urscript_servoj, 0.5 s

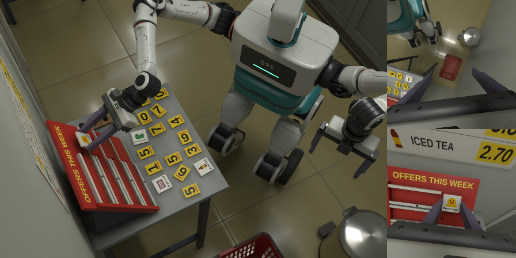R joints 129 31 -124 82 -110 69 80, 699 -315 250, 72 -39 -57, -48 -88 0, 54. L joints -12 136 38 87 -44 107 -155, 376 339 311, 0 0 -100, 0 100 0, 128. Torso joints 222. Camera 1073 293 1464, -42 -26 -87, -56 83 2
servoj([2.2557, 0.5485, -2.1622, 1.4227, -1.9232, 1.2044, 1.4048]) # right
rq_move(148) # right
servoj([-0.2124, 2.3749, 0.6670, 1.5205, -0.7654, 1.8639, -2.6989]) # left
rq_move(0) # left
set_torso([0.222])

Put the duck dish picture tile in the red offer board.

servoj([2.2196, 0.5439, -2.1670, 1.3812, -1.9363, 1.1719, 1.3942]) # right
rq_move(168) # right
